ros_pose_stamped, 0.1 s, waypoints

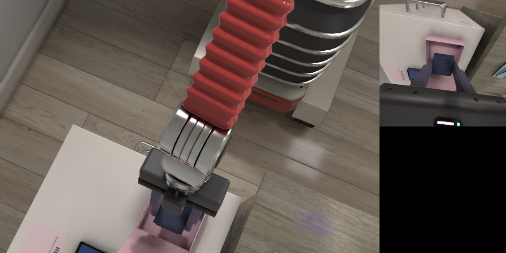R 800 -58 86, 34 0 -94, 0 100 0, 54. Camera 821 -17 883, -22 -10 -97, -40 92 0
pose: {position: {x: 0.8004, y: -0.0584, z: 0.0855}, orientation: {x: 0.000, y: 0.985, z: -0.002, w: 0.173}}
gripper: {position: 0.0542}

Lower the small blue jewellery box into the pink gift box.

pose: {position: {x: 0.8004, y: -0.0600, z: 0.0681}, orientation: {x: -0.006, y: 0.984, z: -0.002, w: 0.176}}
gripper: {position: 0.0494}
